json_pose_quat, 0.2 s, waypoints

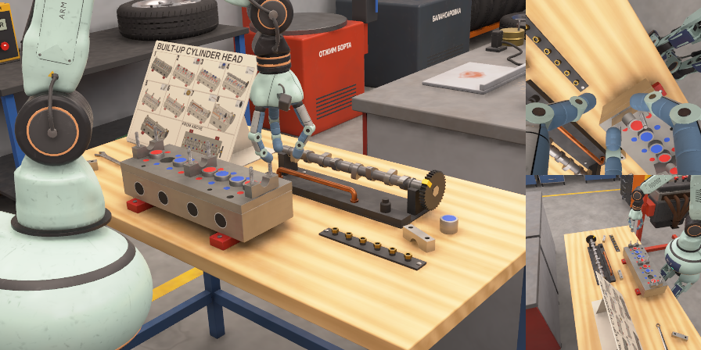R 241 -271 209, 0 -2 -100, -17 99 -2, 43, tips 0 -30 147, 25 15 147, -26 15 147. Base. Camera -793 -885 655, 78 50 -38, 51 -86 -6
{"arm": {"position": [0.241, -0.271, 0.209], "rotation": [0.001, -0.084, 0.996, -0.012], "gripper": 0.043, "thumb": [0.000, -0.030, 0.147], "index": [0.025, 0.015, 0.147], "middle": [-0.026, 0.015, 0.147]}, "base": [0.000, 0.000, 0.000]}

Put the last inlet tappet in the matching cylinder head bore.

{"arm": {"position": [0.240, -0.271, 0.207], "middle": [-0.025, 0.015, 0.147]}}
